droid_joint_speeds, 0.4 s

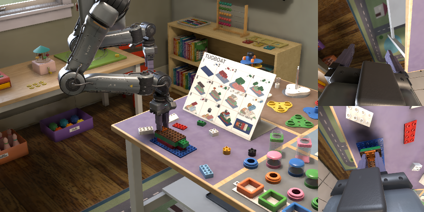R joints -38 5 -4 123 -15 -85 -100, 207 -214 70, 0 0 -100, 85 53 0, 25. L joints -33 -3 9 131 19 -99 -27, 233 315 138, 0 0 -100, 0 -100 0, 94. Torso joints 625. Base. Camera -49 -1820 952, 14 89 -44, 99 -17 -3

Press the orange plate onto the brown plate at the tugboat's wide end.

[-0.01, -0.02, 0.02, 0.04, -0.01, -0.04, -0.02, 0.63, 0.00, 0.00, 0.00, 0.00, 0.00, 0.00, 0.00, 0.00, 0.000, 0.000, 0.000, 0.000]
